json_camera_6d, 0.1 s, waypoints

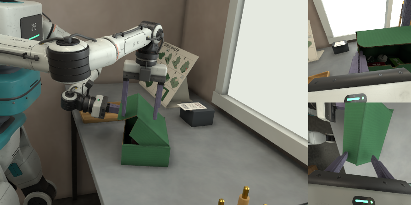R -47 35 941, -13 93 35, 99 11 9, 90. L -68 40 1134, 97 18 14, 7 33 -94, 2. Base. Camera 536, 8 -93 -35
{"right": {"position": [-0.047, 0.035, 0.941], "rotation": [-0.044, -0.354, 0.934, 0.990, 0.111, 0.088], "gripper": 0.090}, "left": {"position": [-0.068, 0.040, 1.134], "rotation": [0.218, -0.927, -0.306, 0.074, 0.329, -0.941], "gripper": 0.002}, "base": [0.000, 0.000, 0.000]}

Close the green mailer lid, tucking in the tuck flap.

{"right": {"position": [-0.030, 0.064, 0.952], "rotation": [-0.042, -0.357, 0.933, 0.977, 0.179, 0.113], "gripper": 0.090}, "left": {"position": [-0.066, 0.039, 1.135], "rotation": [0.240, -0.923, -0.303, 0.083, 0.330, -0.940], "gripper": 0.000}, "base": [0.000, 0.000, 0.000]}
